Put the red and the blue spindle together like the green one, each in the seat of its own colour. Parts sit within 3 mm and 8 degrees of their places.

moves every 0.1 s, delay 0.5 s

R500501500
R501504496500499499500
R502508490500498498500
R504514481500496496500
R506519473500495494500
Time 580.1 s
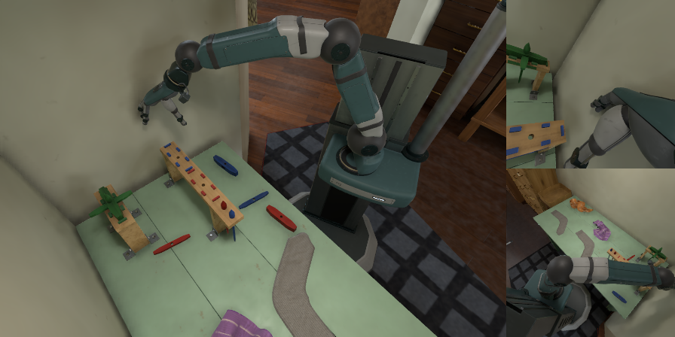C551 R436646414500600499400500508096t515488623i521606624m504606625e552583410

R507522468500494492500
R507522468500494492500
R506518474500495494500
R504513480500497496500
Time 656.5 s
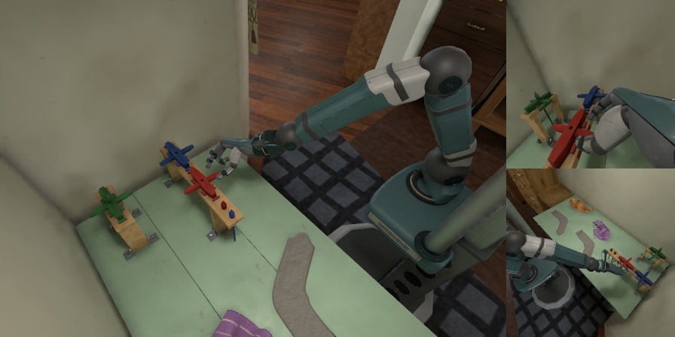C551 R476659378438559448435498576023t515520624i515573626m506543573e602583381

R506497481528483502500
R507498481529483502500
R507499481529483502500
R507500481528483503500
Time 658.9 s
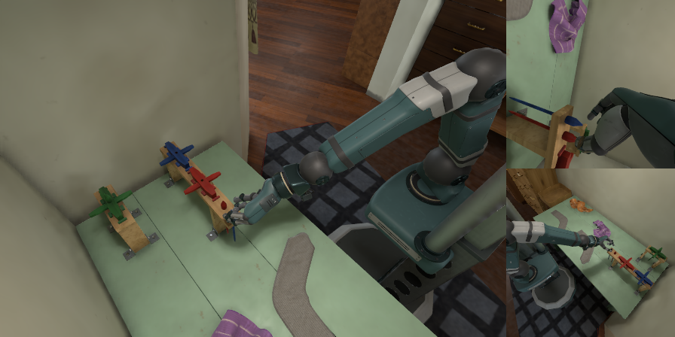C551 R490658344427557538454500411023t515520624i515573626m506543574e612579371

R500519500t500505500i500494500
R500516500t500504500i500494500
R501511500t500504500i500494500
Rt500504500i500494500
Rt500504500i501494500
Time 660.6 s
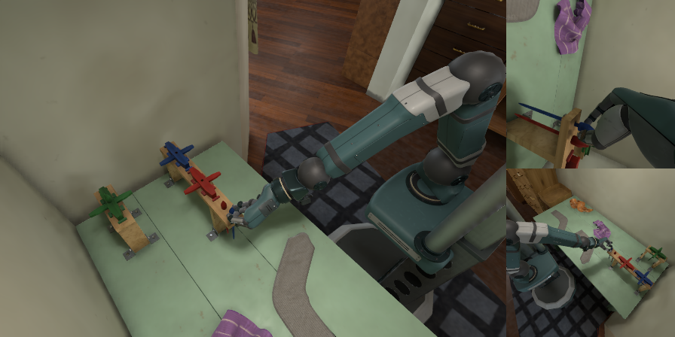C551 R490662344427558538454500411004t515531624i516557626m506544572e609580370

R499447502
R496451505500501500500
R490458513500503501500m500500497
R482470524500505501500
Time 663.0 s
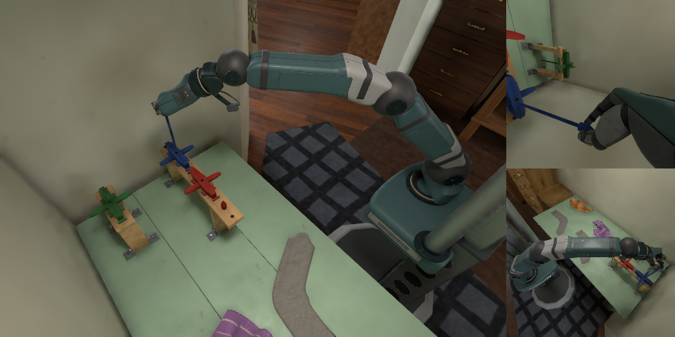C551 R445618397443557559428500431005t515531624i516557626m506545563e581599383

R500503498
R500505496
R500507496
R500508499500500500500
R500508500
R500507500
R500505500
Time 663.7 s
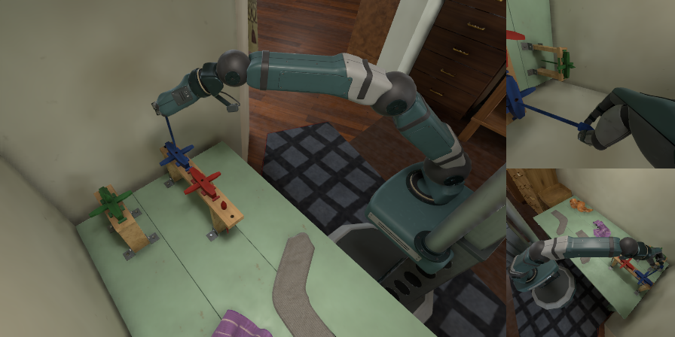C551 R445618397443557559428500430005t515531624i516557626m506545563e581599383

hold
hold
hold
hold
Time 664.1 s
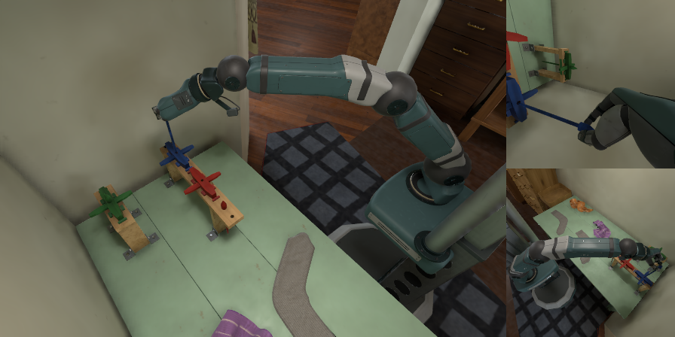C551 R444621396443557559428500430005t515531624i516557626m506545563e581599382

R500505501
R500509501499501499500
R499512502
R499513501499501499500
R500516501
R500519500
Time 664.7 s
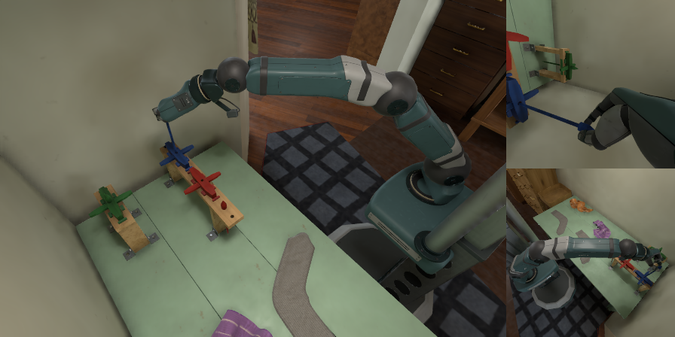C551 R444622396443557559428500430005t515531624i516557626m506545563e581599382

R500525500
R500531500
R501537500
R501541499
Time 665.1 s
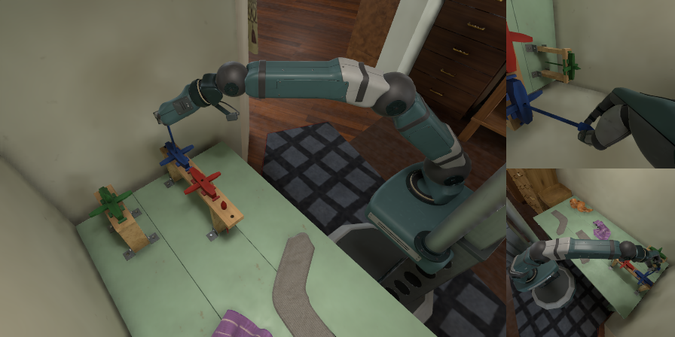C551 R444626397444559558428500431005t515531624i516557626m506545563e581599383

R501542499
R500540499
R500532500
R500524500
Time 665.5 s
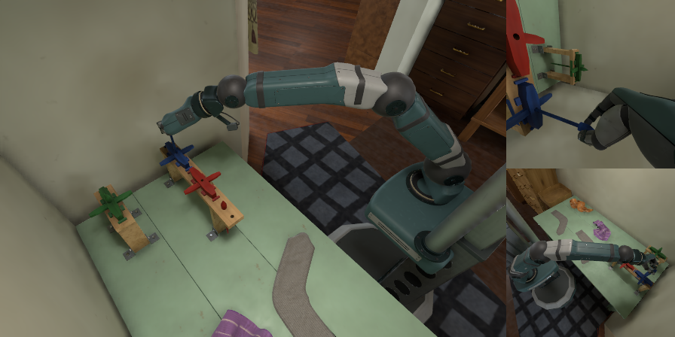C551 R444635397444559558428500431005t515531624i516557626m506545563e581599383

R501517500
R500513500
hold
R500503500
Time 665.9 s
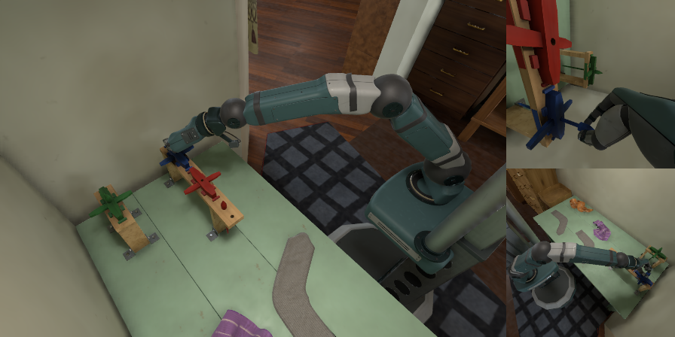C551 R444652396444559558428500431005t515531624i516557626m506545563e579601383

hold
hold
Rt501506499i501495499
R500500500t501500500i500499500
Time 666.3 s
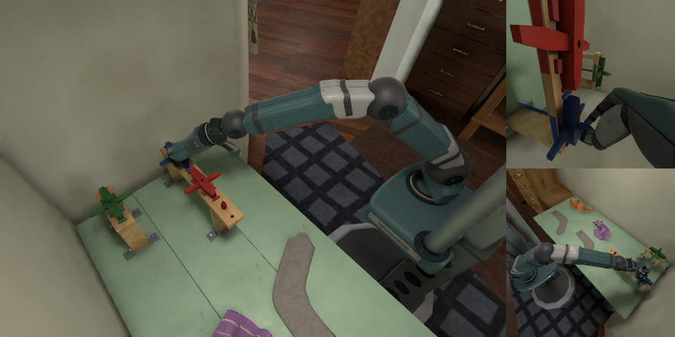C551 R444659397444559558428500431005t515531624i516557626m506545563e578603383

Rt500498500i500502500
R500500500t500496500i500504500
Rt500492500i499511499m500500502
Ri499511499m500497504
Rt500498500i499507500m500500505
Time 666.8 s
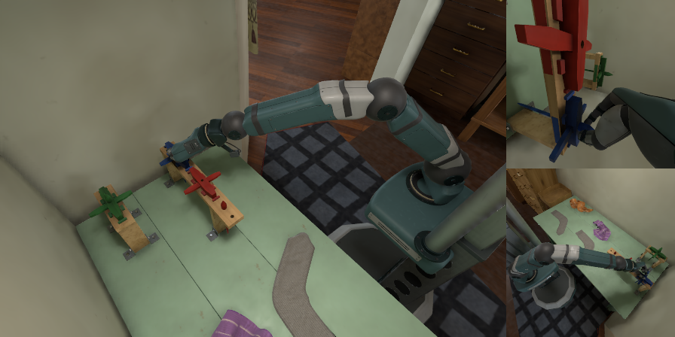C551 R444660397444559558428500431005t515531624i516557626m506545563e577603383

Rt500502500i500502500m500498505
R501499500t500497500i500505500m500500506
R501491500i500504500m500500505
R501481499500500500500m500501504
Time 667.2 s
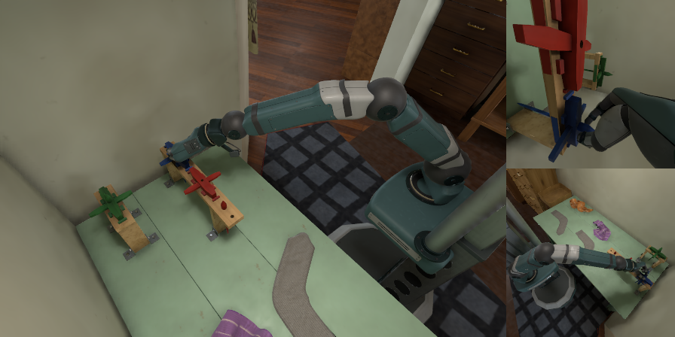C551 R444660396444559558428500431012t515527625i516562626m506545563e578603383

R504478496m500500502
R509481490500499500500m500500502
R520487478500497500500
R530493468501495500500
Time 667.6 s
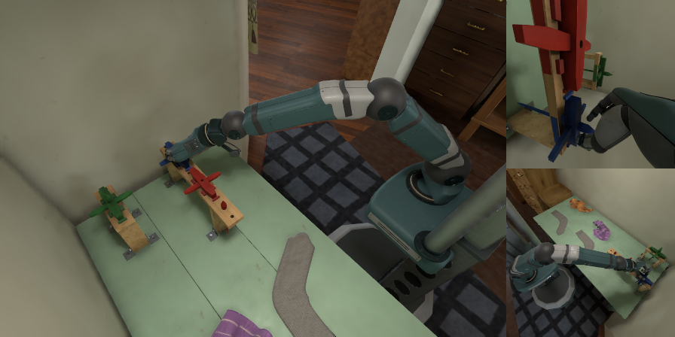C551 R444659396444559558428500431017t515524625i515570625m507543569e578603383

R537499461501494500500
R538503459500493500500
R539505457500493500500
R539506456500492500500
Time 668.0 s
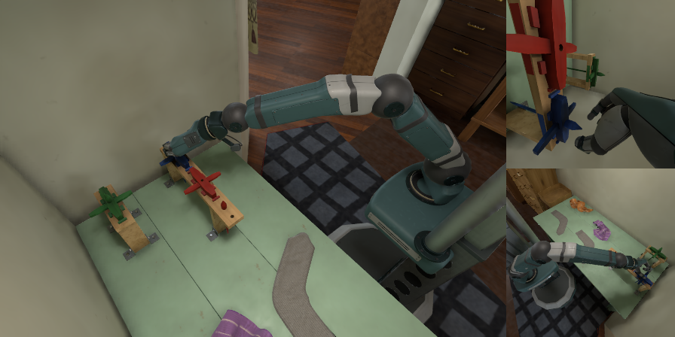C551 R446652395444559558428500430023t515520625i515573626m507543573e581599382

R539508457500492500500
R538510458500492500500
R536511461500492500500
R531513465500493500500
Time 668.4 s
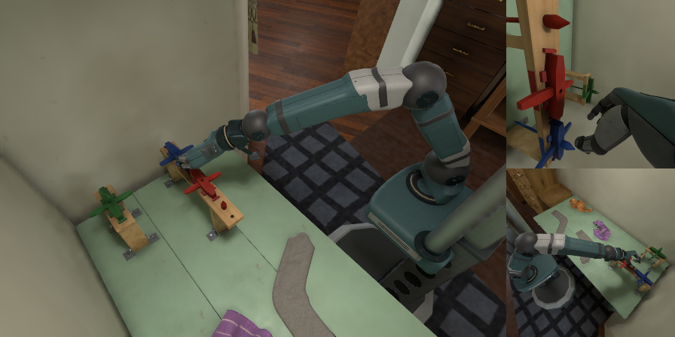C551 R459650380439558553434500425023t515520625i515573626m507543574e592589378

R521514476500495500500
R511514486
R504509494
hold
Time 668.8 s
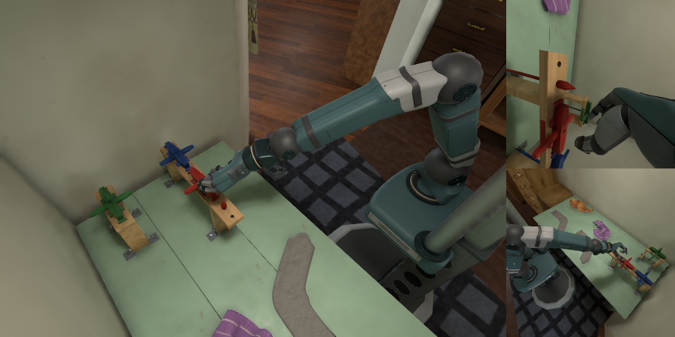C551 R475653362433557547443500418023t515520625i515573626m507543574e604583374

R500501499500500500500
hold
hold
R500509500t500506500i500494500
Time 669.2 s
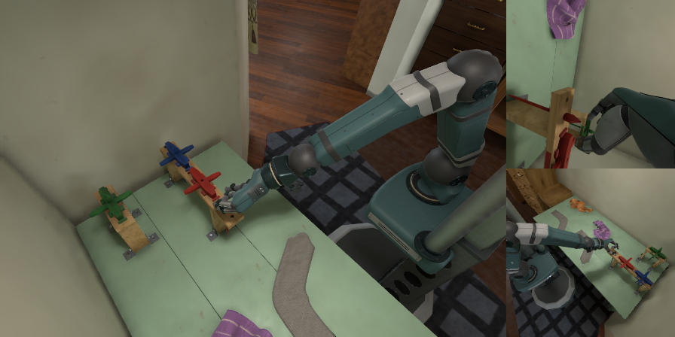C551 R484657352429557542449500414023t515520625i515573626m507543574e608581372

R501516499
R500519499i500494500
R500517500t500505500i500494500
R500511501t500505500i500494500
Rt500505500i500494500
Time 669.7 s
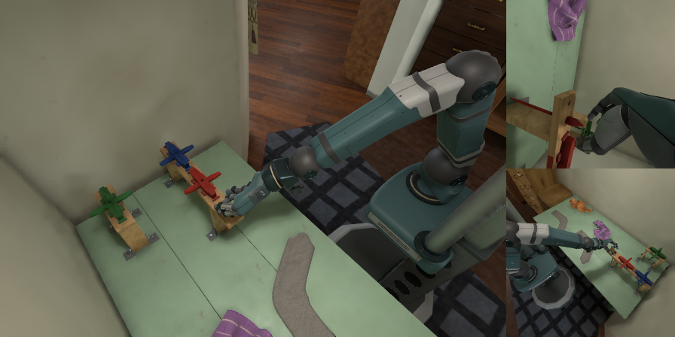C551 R484658351429557541449500414023t515520625i515573626m507543574e608581372

Rt500505500i501494500
Rt500505500i501494500
Rt500505500i501493500
Rt500503499i500496499
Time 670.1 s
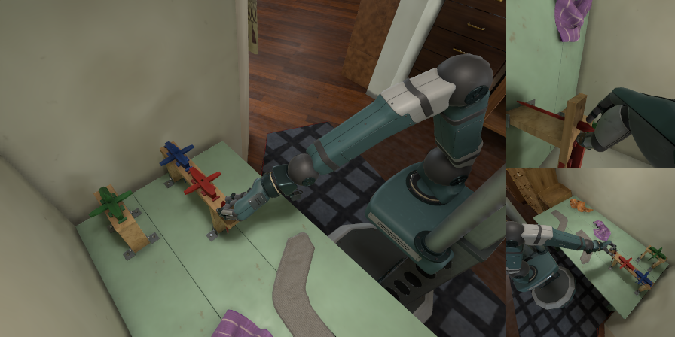C551 R484665351429557541449500414012t515527625i515565626m507543574e605582371

Rt501507498i501492497m500500498
R500497500t501511496i502489495m500500497
R501487500m500500497
R501474500m500500497
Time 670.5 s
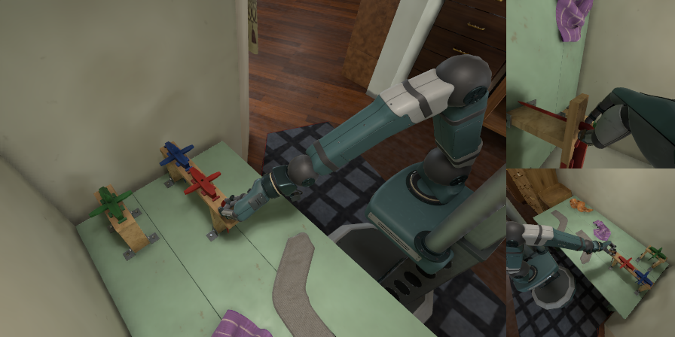C551 R484666351429557541449500414005t515532625i516560626m507543574e604582371

R501461500m500500497
R500452500m500500497
R500446501
R500445501m500500497
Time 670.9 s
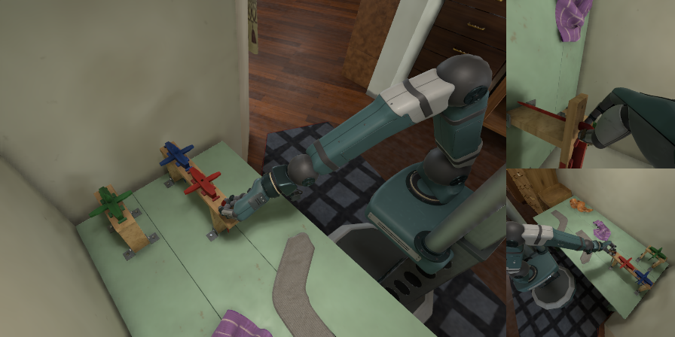C551 R484664351429557541449500414003t515532625i516558625m507544572e605582371

R500445501
R499448502
R497457505500501500500m500500497
R490466511500502500500
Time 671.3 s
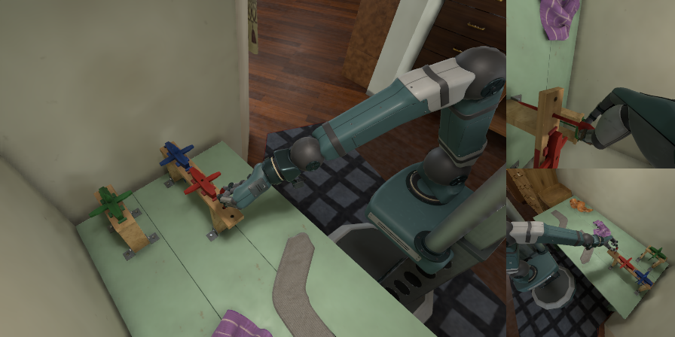C551 R484648351429557541450500414003t515532624i516558625m507544569e611579372

R479477523500505500500
R471487533500507500500m500501498
R468496537500507500500
R471501533500506500500
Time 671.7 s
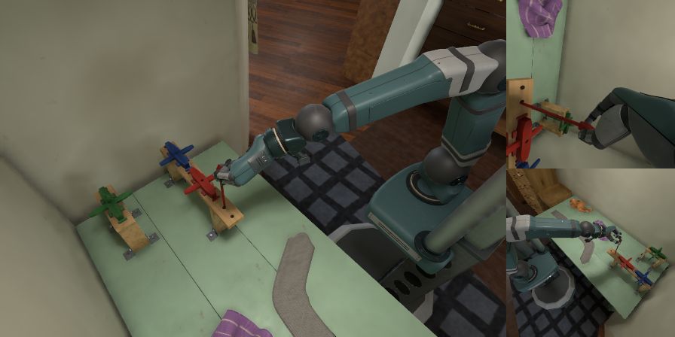C551 R484625351429557542449500414003t515532624i516558625m507544566e618577374

R479504524500504500500
R488504515500503501500
R495503508
hold
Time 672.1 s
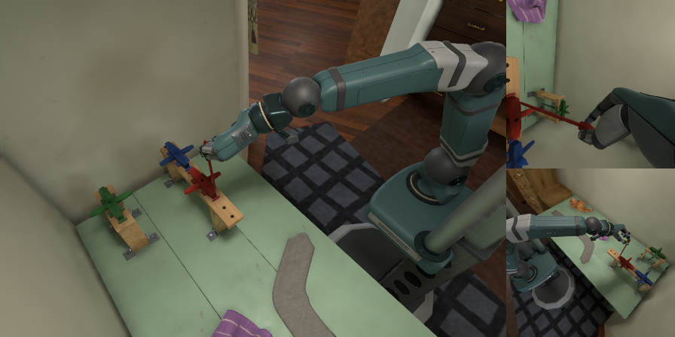C551 R475616361433558546443500418004t515532624i516558625m507544563e614578375

hold
hold
R501500500
hold
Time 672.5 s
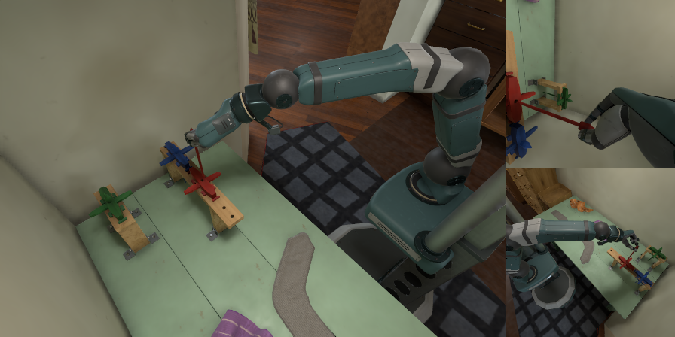C551 R468617370435558550439500421004t515532624i516558625m507545562e606581376

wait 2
R498504499
R496507499
R497508499
R499508500
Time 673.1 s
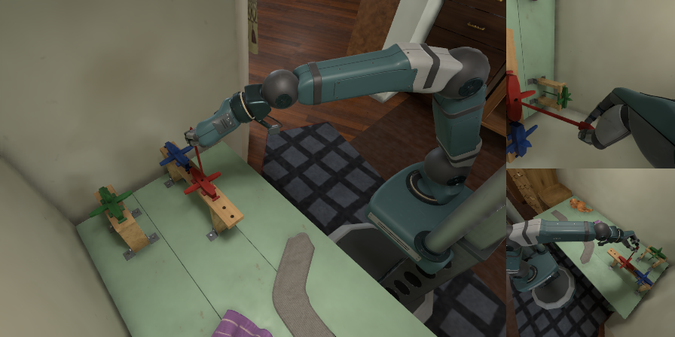C551 R468617370435558550439500421004t515532624i516558625m507545562e606581376

R501508500
R500507500
R500504500
hold
hold
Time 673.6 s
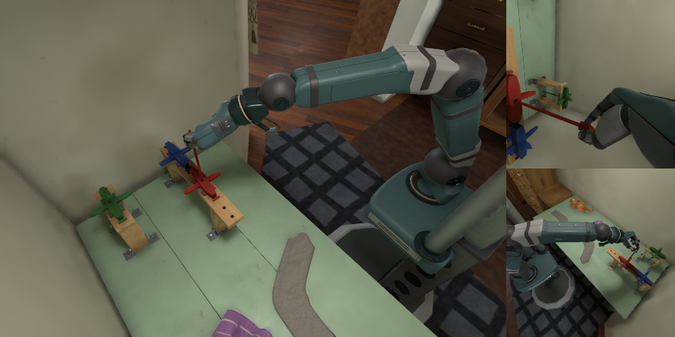C551 R466619370435558550439500421004t515532624i516558625m507545562e604582376

hold
hold
R501505500
R501510500500500501500
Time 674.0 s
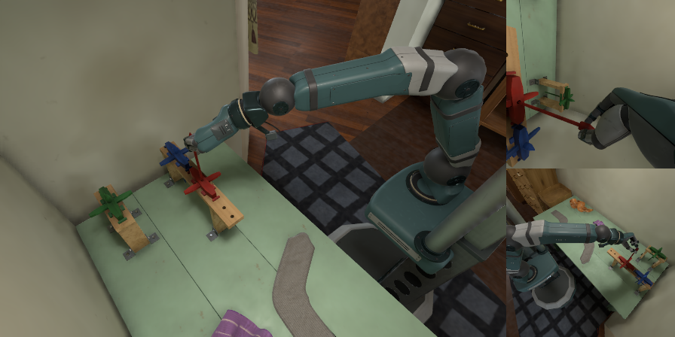C551 R467622370435558550439500421004t515532624i516558625m507545562e604582376

R501513500
R501513500
R501516500
R501519500
R500526500
R500531500t502511497i501491497
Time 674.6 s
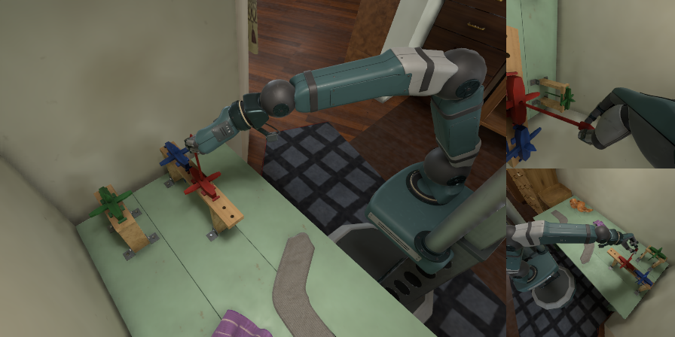C551 R467623370435557550439499421004t515532624i516558625m507545562e604582376

R500538500
R500540500
R501541499
R500539499
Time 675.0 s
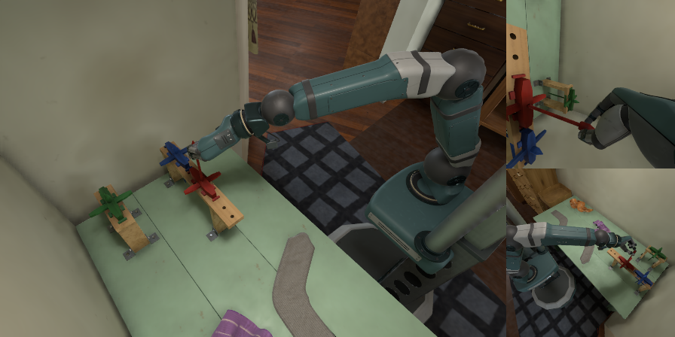C551 R467630370435557550439499421004t515532624i516558625m507545562e604582376

R500533499
R500526500
R501517500
R501512500
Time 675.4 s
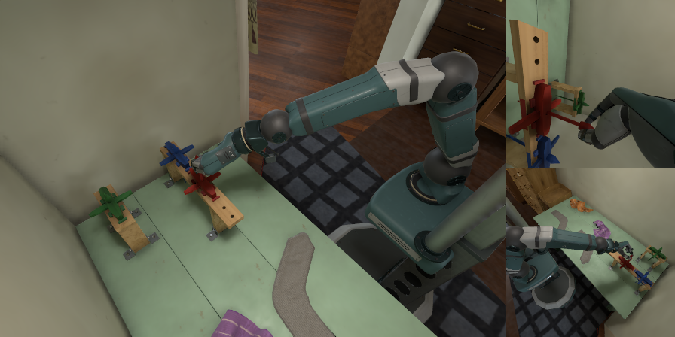C551 R467644370435557550439499421004t516533624i516558625m507545562e601584375

hold
R500503500
hold
hold
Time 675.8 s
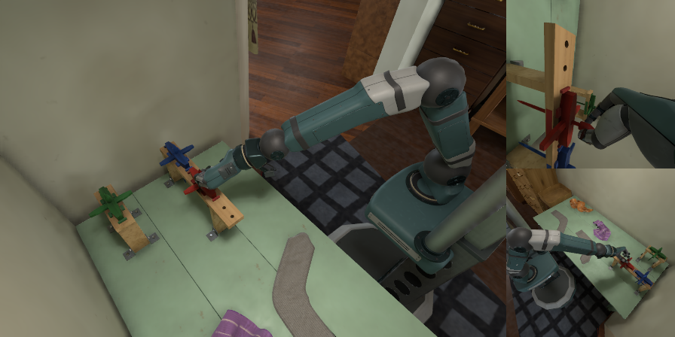C551 R467657370435557550439499421004t516533624i516558625m507545562e596587375

R500500500t501505499i501495499
Rt501500500i500499500
Rt500498500i500502500
R500500500t500496500i500504500
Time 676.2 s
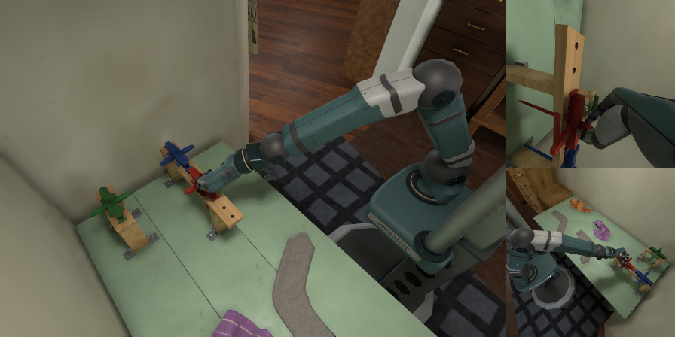C551 R467660370435557550439499421004t516533624i516558625m507545562e595587375

Rt499493500i499509500m500500502
Ri499508500m500497504
Rt499497500m500500506
Rm500500504
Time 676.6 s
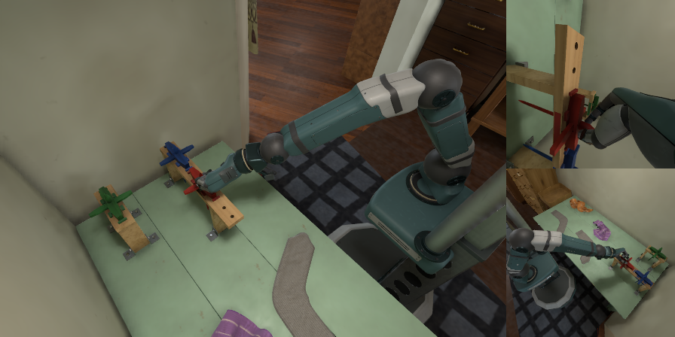C551 R467660370435557550439499421005t516532624i516559626m507545562e595587375

R500499500t500496500i500504500m499500507
R500490500t500489500i500511500
R502480500m500500505
R508472501
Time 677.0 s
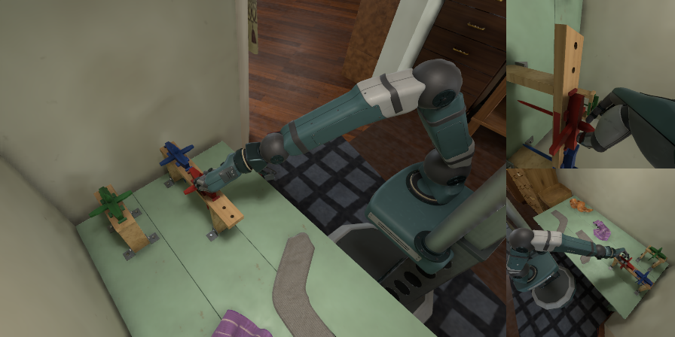C551 R467660370435557550439499421015t515526625i515567626m507544564e595587375

R517469501
R532472502
R546478502
R552483503500500500500
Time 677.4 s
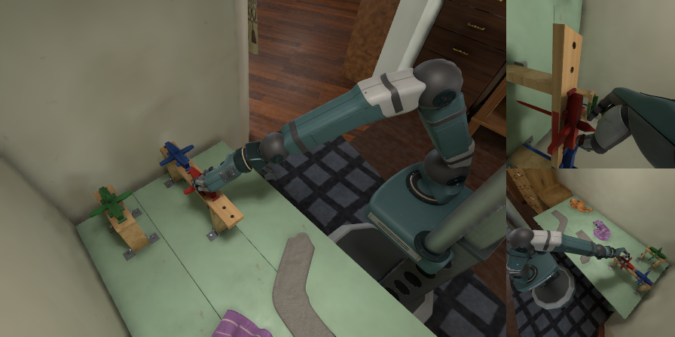C551 R467658370435557550439499421021t515521625i515573626m506543572e596587375

R550488504
R540494503500500499500
R528497503
R514500502
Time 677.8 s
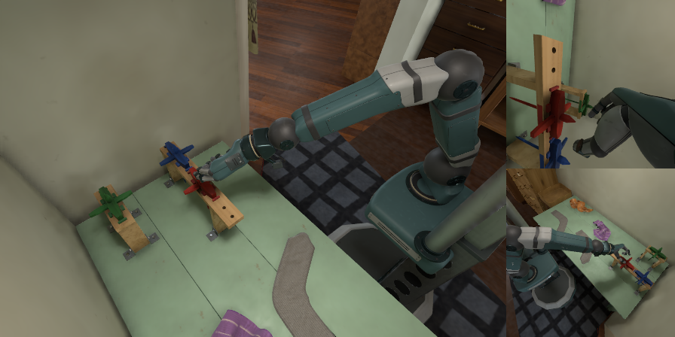C551 R474646370435557550439499421032t515514624i515580626m507544574e606581376

hold
hold
hold
hold
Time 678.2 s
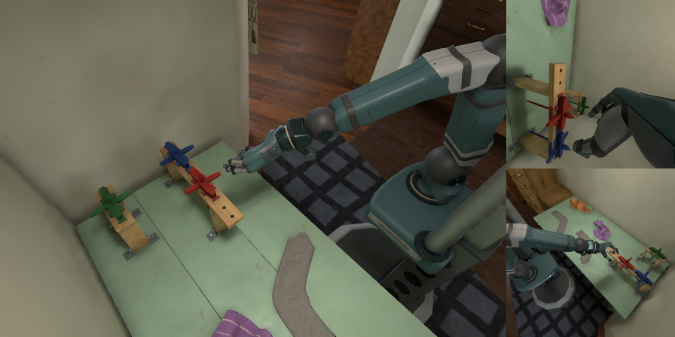C551 R494640371434557549439498420032t515514624i515580626m507544574e625575377

hold
hold
hold
hold
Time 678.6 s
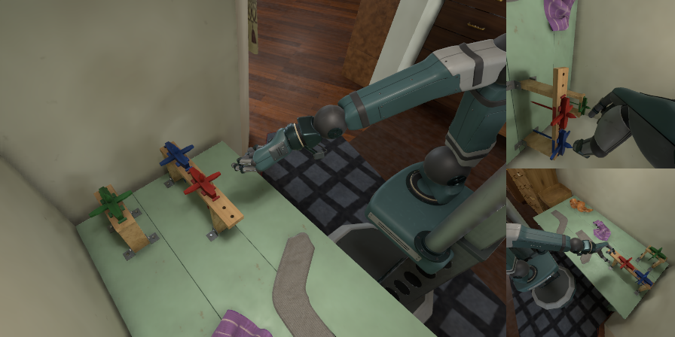C551 R497640371434557549439499421032t515514624i515580626m507544574e629574378

hold
hold
hold
hold
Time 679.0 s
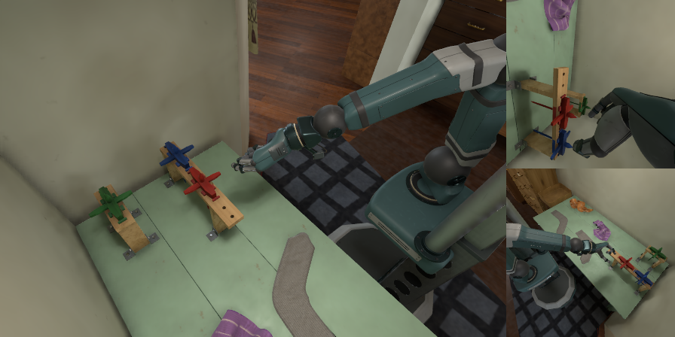C551 R497640371435557549439499421032t515514624i515580626m507544574e628574378

hold
hold
hold
hold
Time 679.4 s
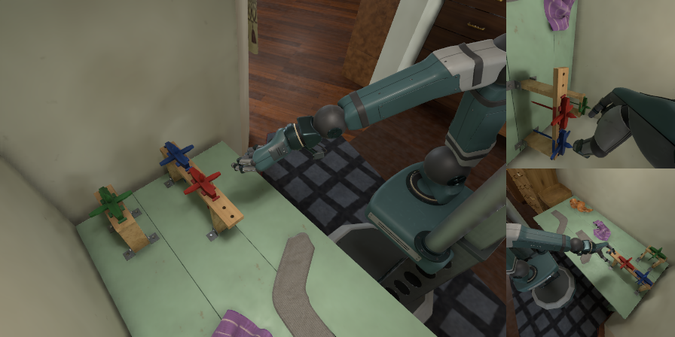C551 R497640371435557549439499421032t515514624i515580626m507544574e628574378

done
